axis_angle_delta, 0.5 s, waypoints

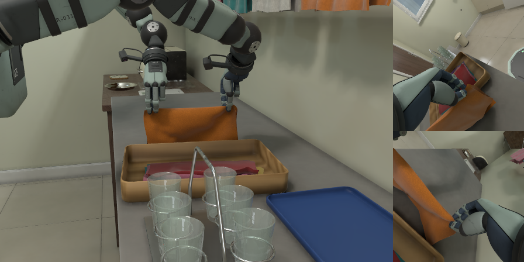R 610 1 121, 1 -1 -100, 14 99 -1, 0, tips 14 34 104, 19 51 104, 6 42 106, -8 36 47. L 420 28 123, 0 -1 -100, 15 99 -1, 0, tips 14 -36 102, 20 -46 105, 5 -44 104, -8 -36 47. Base. Camera 276 -868 342, 26 92 -29, 96 -28 0

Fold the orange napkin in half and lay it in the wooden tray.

right position: -0.6 -4.1 -0.7; rotation: -0.82 0.47 0.31 0.1; gripper: 0.0; thumb: 0.0 1.3 -0.5; index: 0.0 -0.3 -0.1; middle: -0.1 -0.7 -0.4; ring: 0.0 0.0 0.0
left position: -0.6 -4.1 -0.8; rotation: -0.94 -0.03 0.34 0.3; thumb: 0.0 -0.7 -0.2; index: -0.1 0.6 -0.2; middle: 0.0 0.2 -0.1; ring: 0.0 0.0 0.1
base: 0.0 0.0 0.0
